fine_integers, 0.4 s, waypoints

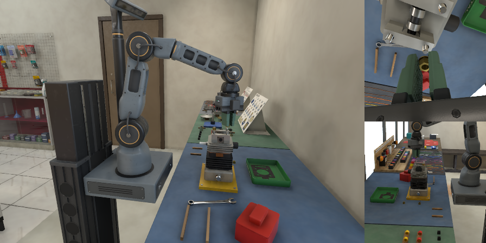R 431 62 261, 0 -1 -100, 87 50 0, 12. Base. Camera 382 -715 456, -16 96 -25, 99 17 1
43138,6183,26099,15703,27154,-114,1213,0,0,0

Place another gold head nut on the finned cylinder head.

43168,6245,25743,15704,27124,-128,37,5,3,0
